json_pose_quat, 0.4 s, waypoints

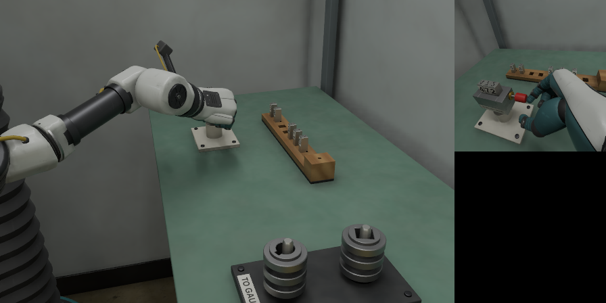R 517 -345 96, 36 62 -70, 90 -42 9, 12, tips 15 27 124, 15 66 125, 6 43 74, -10 40 66, -22 39 59. Base. Camera -2 -1071 452, 54 71 -45, 78 -62 -4
{"arm": {"position": [0.517, -0.345, 0.096], "rotation": [0.171, -0.769, -0.509, -0.346], "gripper": 0.012, "thumb": [0.015, 0.027, 0.124], "index": [0.015, 0.066, 0.125], "middle": [0.006, 0.043, 0.074], "ring": [-0.010, 0.040, 0.066], "little": [-0.022, 0.039, 0.059]}, "base": [0.000, 0.000, 0.000]}

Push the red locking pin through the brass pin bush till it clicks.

{"arm": {"position": [0.523, -0.331, 0.096], "rotation": [0.175, -0.766, -0.512, -0.347], "gripper": 0.013, "index": [0.015, 0.067, 0.126], "middle": [0.007, 0.044, 0.073], "little": [-0.021, 0.039, 0.058]}}
